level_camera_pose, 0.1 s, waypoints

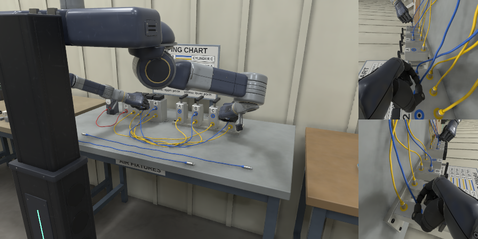R 248 433 1223, 31 64 70, -91 0 41, 0, tips 18 38 105, 20 51 108, 6 44 74, -10 40 65, -21 39 59. L -189 434 1418, 44 63 64, -89 21 41, 0, tips 19 -38 105, 19 -51 107, 6 -44 72, -10 -40 64, -22 -39 58. Base. Camera 1366, 0 33 94, 100 0 0
R562608556531564570409500541000t500500500i500500500m500500500r500500500l500500500 L453608605544563564411521541000t500500500i500500500m500500500r500500500l500500500 B500500500

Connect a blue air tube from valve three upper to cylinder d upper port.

R563608558532564570409500541000t502520487i504481485m500500498r500500497l501500497 L453608607544564564411521540000t502480487i504519485m500500497r500500497l501500498
